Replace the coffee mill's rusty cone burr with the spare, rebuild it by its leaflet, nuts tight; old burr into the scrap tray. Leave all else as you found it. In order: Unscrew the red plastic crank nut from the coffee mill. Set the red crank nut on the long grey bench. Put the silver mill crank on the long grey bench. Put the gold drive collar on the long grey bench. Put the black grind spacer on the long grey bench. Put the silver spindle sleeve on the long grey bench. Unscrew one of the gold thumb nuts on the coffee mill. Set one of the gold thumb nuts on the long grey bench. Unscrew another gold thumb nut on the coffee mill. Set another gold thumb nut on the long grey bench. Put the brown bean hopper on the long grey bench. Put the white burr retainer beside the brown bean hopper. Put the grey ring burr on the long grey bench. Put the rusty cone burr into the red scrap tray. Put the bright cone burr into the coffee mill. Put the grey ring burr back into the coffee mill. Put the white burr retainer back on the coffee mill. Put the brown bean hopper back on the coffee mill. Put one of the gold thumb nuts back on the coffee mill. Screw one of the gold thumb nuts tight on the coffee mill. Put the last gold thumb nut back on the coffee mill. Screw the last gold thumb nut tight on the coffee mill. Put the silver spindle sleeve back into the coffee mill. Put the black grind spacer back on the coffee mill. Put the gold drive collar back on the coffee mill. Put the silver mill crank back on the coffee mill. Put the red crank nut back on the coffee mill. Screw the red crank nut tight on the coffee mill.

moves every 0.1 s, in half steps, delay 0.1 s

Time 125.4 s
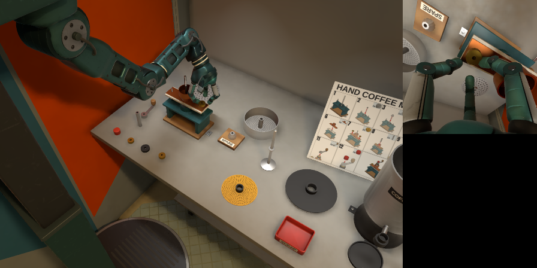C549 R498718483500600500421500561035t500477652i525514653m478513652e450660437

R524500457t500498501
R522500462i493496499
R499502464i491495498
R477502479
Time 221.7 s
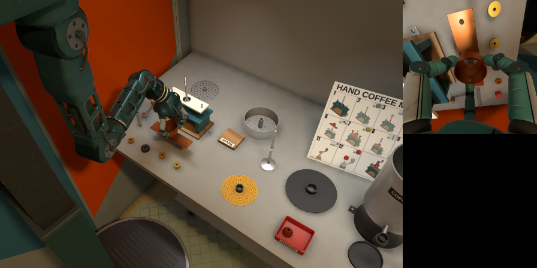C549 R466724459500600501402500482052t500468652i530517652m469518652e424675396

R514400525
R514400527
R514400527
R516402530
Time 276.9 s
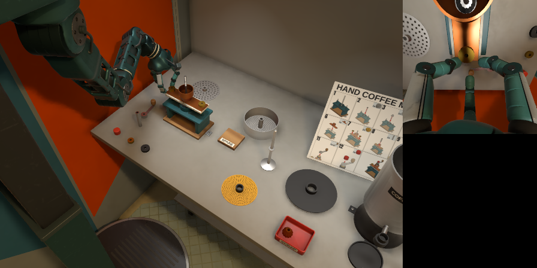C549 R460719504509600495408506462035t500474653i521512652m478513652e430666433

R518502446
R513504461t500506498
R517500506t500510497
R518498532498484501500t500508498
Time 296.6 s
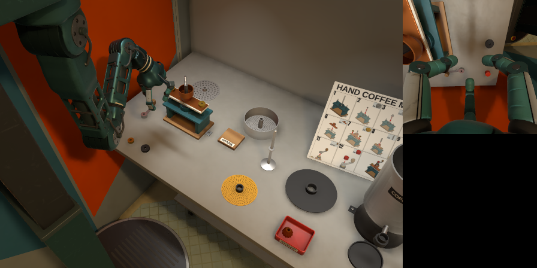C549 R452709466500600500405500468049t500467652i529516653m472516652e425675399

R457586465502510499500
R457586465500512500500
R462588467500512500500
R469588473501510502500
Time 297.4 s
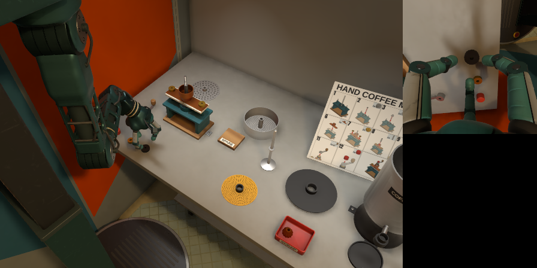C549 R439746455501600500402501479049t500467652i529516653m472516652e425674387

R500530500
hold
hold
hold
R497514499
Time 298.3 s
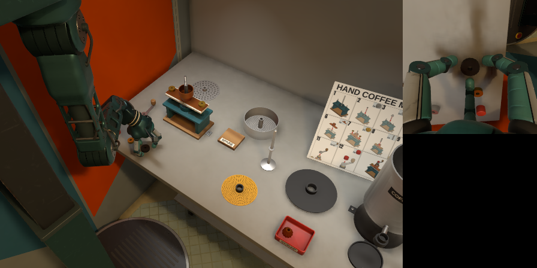C549 R439754455501600500402501479049t500467652i529516652m472516652e425674389

Rt500503500i498499500m502499500
Rt500505500i496498500m504498500
Rt500505500
Rt500505500i496498500m504498500
Rt500505500i496498500m504498500
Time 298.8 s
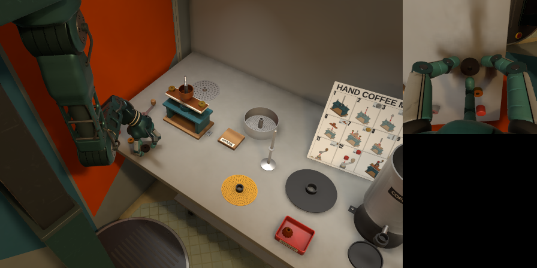C549 R439754455500600500402500479041t500472652i526515652m475515652e425674389

Rt500505500
Rt500505500i497498500m503498500
Rt500505500i497498500m503498500
Rt500499500i501500500m504498500
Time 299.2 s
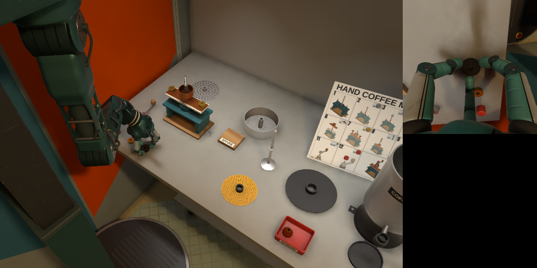C549 R439754455501600501402501479032t500477653i523513652m479512652e425674389

Rt500502499i497499499m502499499
Rt500506497i493496497m507496497
Rt500511496i488493495m511494495
R499496498i488493495
R502464499m511494495
R503426503
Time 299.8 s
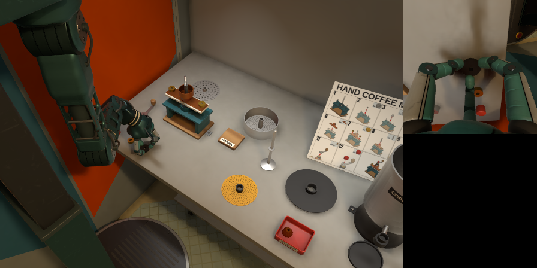C549 R439753455500600500402500479030t500479652i522513652m480512652e425674388

R512404508
R521398516
R531400525
R540402534
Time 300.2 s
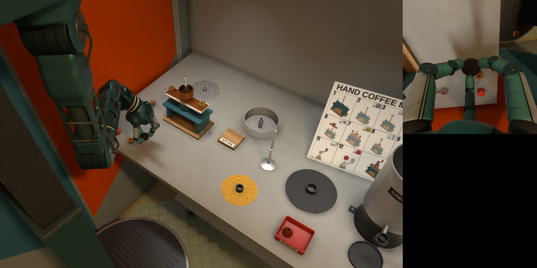C549 R442732457500600501402501479030t500479652i522513652m480512652e424674388

R546406538
R547408540
R546410538
R548412537
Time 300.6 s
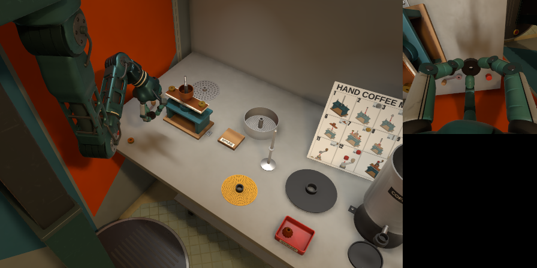C549 R452711466500600501402500479030t500479652i522513652m480512652e425674402

R552414542
R558420547
R565432553
R570448557
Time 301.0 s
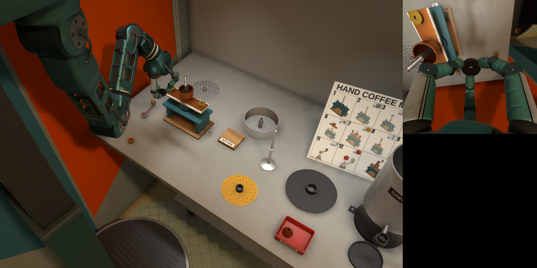C549 R464693475500600501402500479030t500479652i522513652m480512652e432671421

R571464559
R566482552
R548504537
R527522522
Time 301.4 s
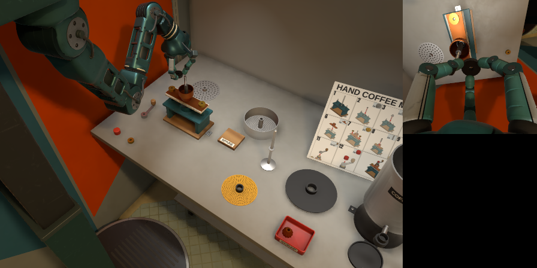C549 R478687488500600500402500479030t500479652i522513652m480512652e440665433

R510520509
hold
hold
hold
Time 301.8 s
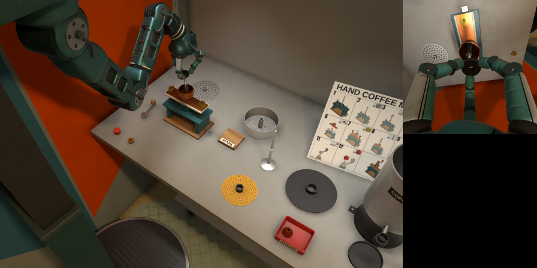C549 R480690489500600500402500479030t500479652i522513652m480512652e440665433

R502504506
R504508509
R502508506
R501506502
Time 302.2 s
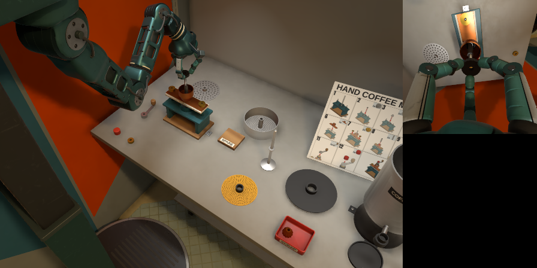C549 R481691491500600500402500479030t500479652i522513652m480512652e440664433

R500508500
R499512498
hold
hold
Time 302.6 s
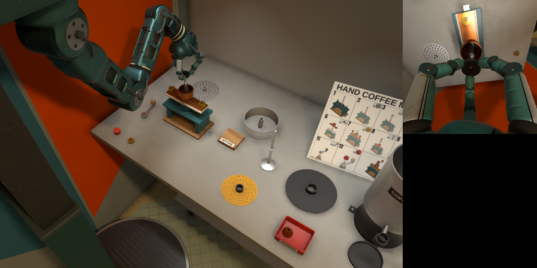C549 R481692491501600501402501479030t500479652i521512651m480512652e440665433

R500508500
hold
hold
R500498500
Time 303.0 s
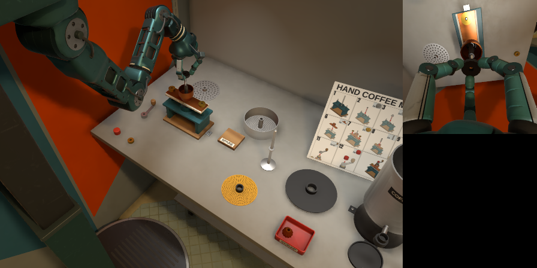C549 R481692491501600501402501479030t500479652i521512651m480512652e440665433

R498492501
hold
R501502502
R500508500
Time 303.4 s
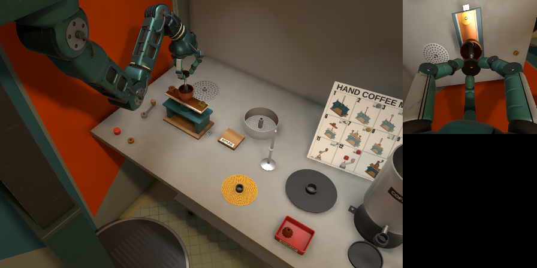C549 R481691491500600500402501479030t500479652i522512651m480512652e440664433

R500510500
R500510500
hold
hold
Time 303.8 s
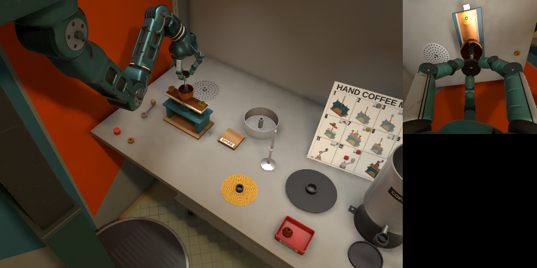C549 R481692491501600501402501479030t500479652i521512651m480512652e440665433

R500500496
R502492493
hold
R500500500
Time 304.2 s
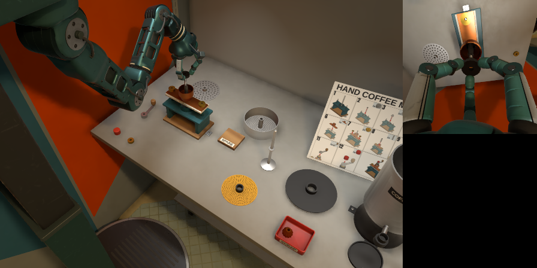C549 R481691490500600500402501479030t500479652i522512651m480512652e440665433

R500508500
R500512500
R500508500
hold
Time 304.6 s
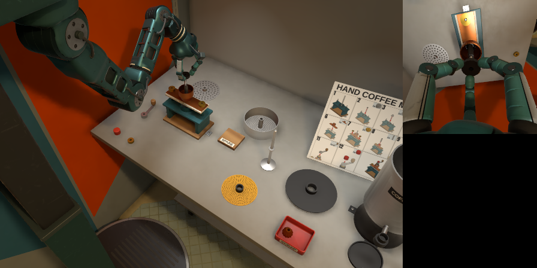C549 R481693490500600500402501479030t500479652i522512651m480512652e440665432

hold
R499516498
R499534498i490493496
R500540500
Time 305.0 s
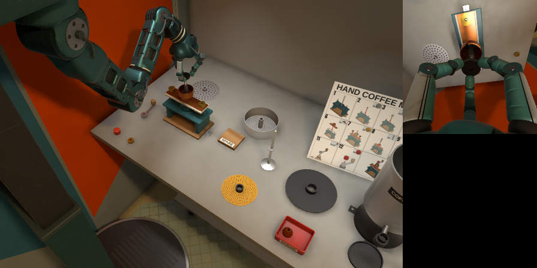C549 R481696490500600500402500479030t500479652i522512651m480512652e440666431

R500536500
R500526500
R500514500
hold
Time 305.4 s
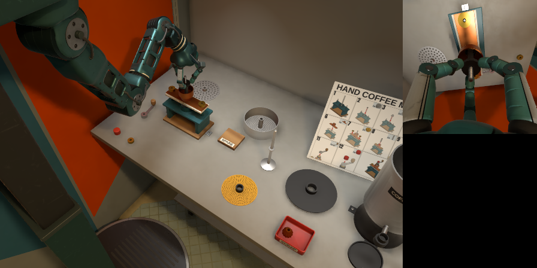C549 R481702490500600500402500479030t500479652i522513652m480512652e439667429

hold
Rt500507497i492495497m508495497
Rt500502499i497498499m503498499
Rt500499500i501500500m499500500
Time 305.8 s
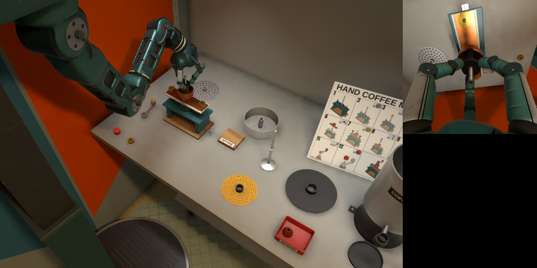C549 R481703490500600500402501479032t500478652i523513652m479512652e439667429

R502502499t500499500i501501500m499501500
Rt500498500i502501500m499501500
Rt500498500i502501500m498501500
R500500500t500493500i505503500m495503500
Rt500491500i505503500m494504500
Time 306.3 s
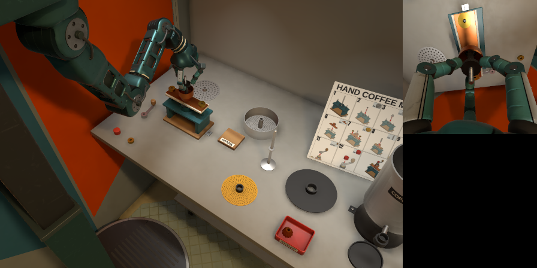C549 R481703490500600500402500479039t500474652i525515652m476514652e439667429

hold
Ri501501500
R500494500
R500464500500498500500
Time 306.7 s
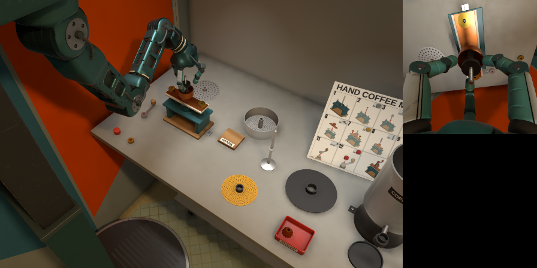C549 R481702490500600500402501479049t500467652i529517652m472516652e439667429

R497430499500496500500
R485414495500496500500
R467422487498494501500
R440456476498494501500
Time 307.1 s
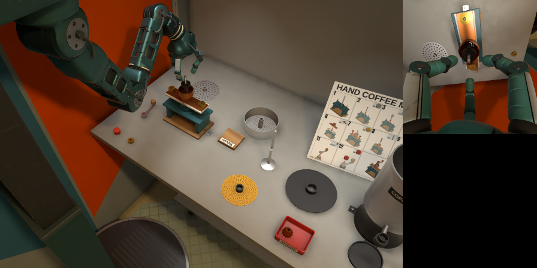C549 R478686489501600501403501476050t500467652i529517652m472516652e439665433

R416498465500494500500
R409528462500494500500
R411544463498494501500
R423560467498494501500
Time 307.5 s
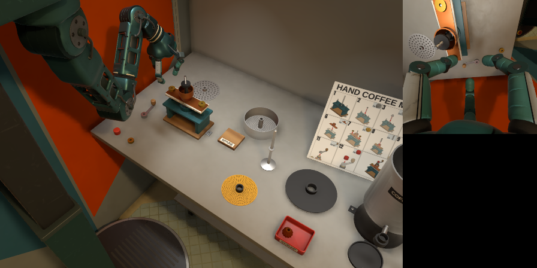C549 R459690481501600501404502471050t500467652i529517652m472516652e430670422

R432572472499494503500
R437578474499494503500
R440580476500494500500
R441580475500494500500
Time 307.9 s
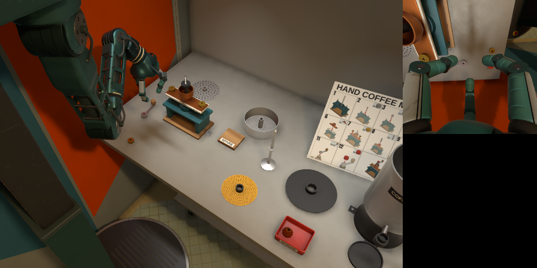C549 R445706475501600500406501467050t500467652i529517652m472516652e425674408

R441580475501496502500
R440580476501496502500
R440580476500494500500
R447582477500494500500
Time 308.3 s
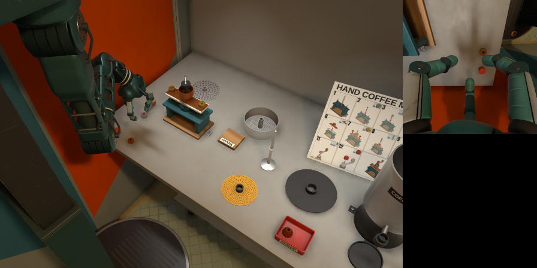C549 R432724469502600500407502463050t500467652i529517652m472516652e424675398

R454586481501494502500
R465586485
R478580491
R490570495
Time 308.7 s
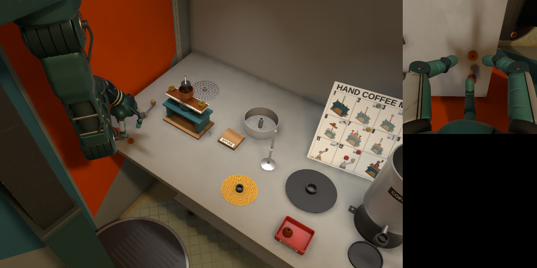C549 R424743466501600500408501461050t500467652i529517652m472516652e424675396

R497554499
R500530500
R500508500
R500500500
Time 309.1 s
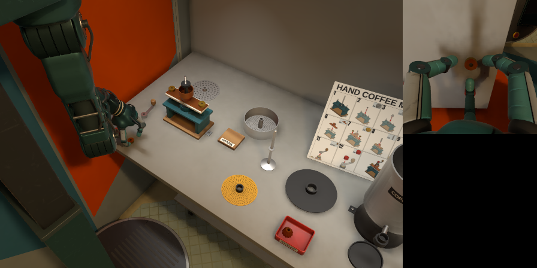C549 R423750466501600500408501461050t500467652i529517652m472516652e424675397

hold
R500502500t500502500i498499500m501499500
R499514498t500503499i497498499m503498499
R497524499t500501500i499499500m501499500
R497518499t500502500i497499500m503498500
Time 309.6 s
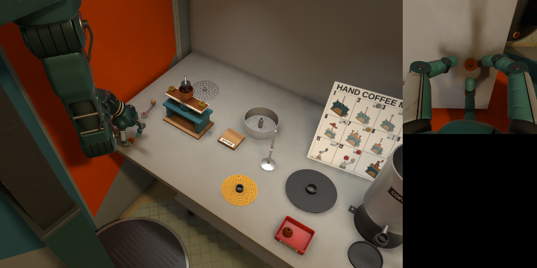C549 R423753465501600500408501461045t500469652i527516652m473515652e424675398

Rt500506499i493496498m507496498
Rt500500501i501500501m499500501
R500502500
Rt500496501
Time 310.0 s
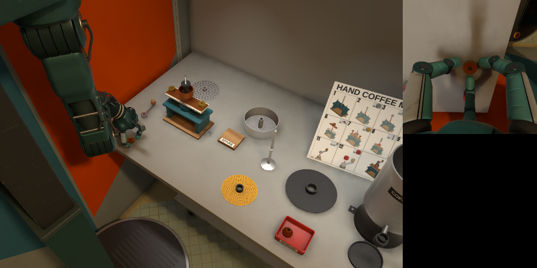C549 R423754465501600501408501461039t500472652i524514651m476514651e424675398

Rt500502500i499500501m501500501
Rt500505500i497498501m503498501
hold
Rt500505500i496498500m504497500
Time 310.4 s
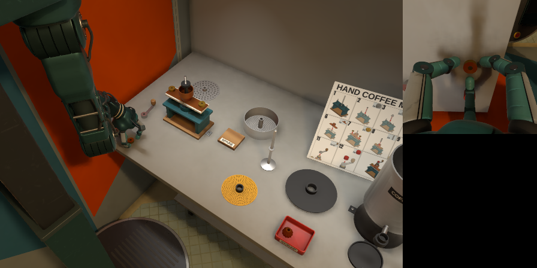C549 R423754466501600501408501461038t500474652i524514653m476514653e424675398

Rt500505500i495497500m505497500
Rt500505500m505497500
Rt500505500i496498500m505497500
Rt500505500i496498500m505497500
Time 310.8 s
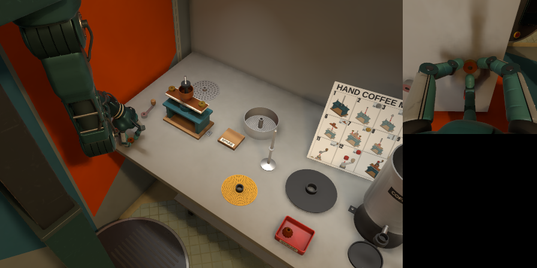C549 R423754466501600501408501461026t500480653i519511652m481511653e424675398

Rt500505500i496498500m505497500
Rt500501499i499499499m501499499
Rt500505497i494497497m506497497
Rt500508496i490494495m510494495
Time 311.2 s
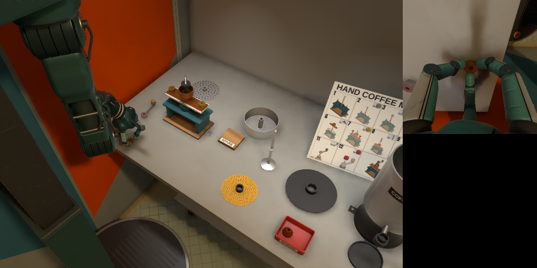C549 R423754466501600501408501461022t500482652i518510652m484509652e424675398

R502498499t500510496i487493494m512493494
R502466499500502500500t500510496
R504430500500504500500
R515412505500506500500
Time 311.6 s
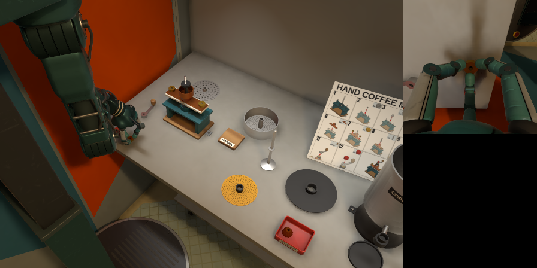C549 R423746466501600501407501462020t500483652i517510652m485509652e424675396

R525406510500506500500
R538406516499506498500
R548412520499506498500
R556418524500506500500
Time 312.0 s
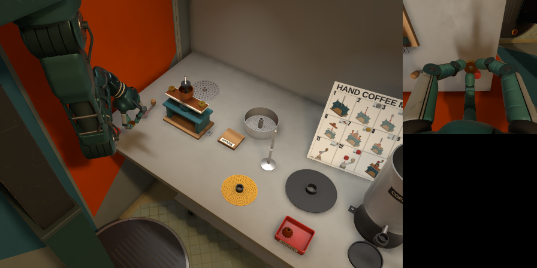C549 R431726469501600501406501466020t500483652i517510652m485509652e424675397

R560420524500506500500
R560422524
R561422526499504498500
R561422526499506498500
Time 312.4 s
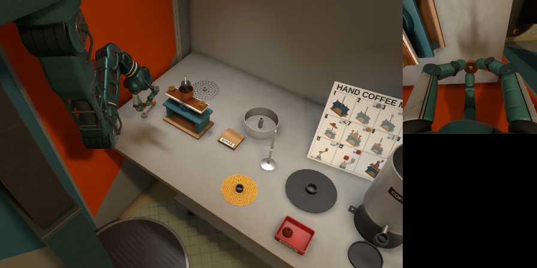C549 R444709474501600501405501470020t500483652i517510652m485509652e425674406

R563422526499506498500
R567428526499506498500
R573436530500506500500
R578448533500506500500
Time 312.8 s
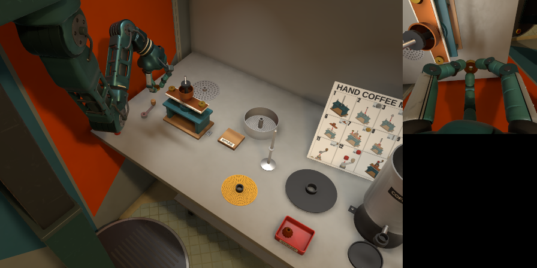C549 R459693481501600501403501474020t500483652i517510652m485509652e430671421

R584460535499506498500
R581472534499506498500
R573488528
R550508520502504499500
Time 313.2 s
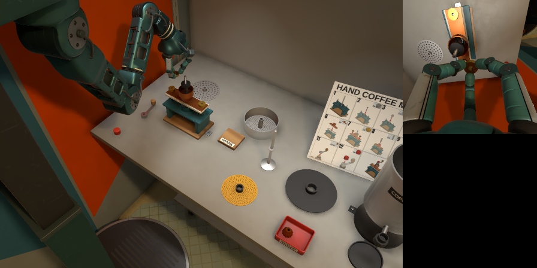C549 R476687488501600500402501478020t500483652i517510652m485509652e439665432

R528522511
R510518505
hold
hold
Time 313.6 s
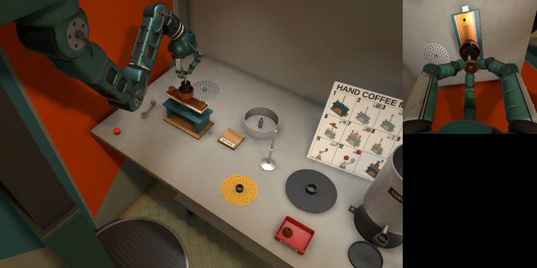C549 R480690489501600501402501479020t500483652i517510652m485509652e440665432

hold
R501504504499500498500
R505508507
R502506506
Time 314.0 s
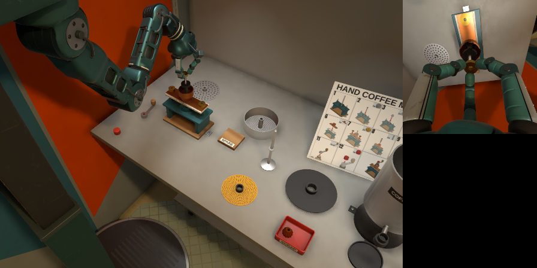C549 R481691490502600501402502479020t500483652i517510652m485509652e440665433

R501506502
R500510500
R500512500
R500508500
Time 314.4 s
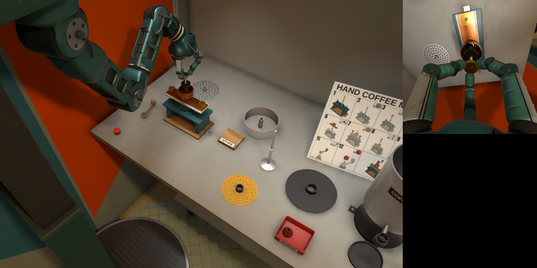C549 R481693491502600501402502479020t500483652i517510652m485509652e440665432

hold
hold
hold
R500512500
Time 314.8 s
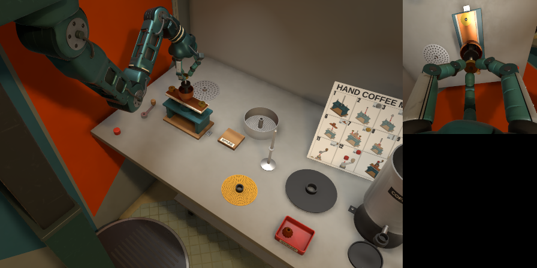C549 R481693491502600501402502479020t500483652i517510652m485509652e439665432

R500524500
R500528500
R500526500
R500520500
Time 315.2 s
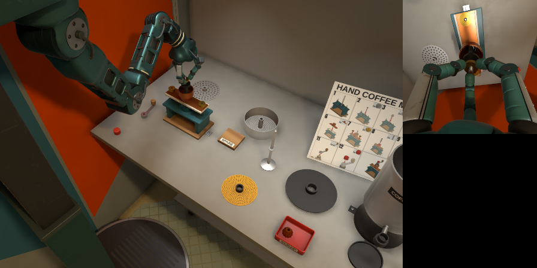C549 R481699491502600501402502479020t500483652i517510652m485509652e439666430

R500514500
hold
hold
hold
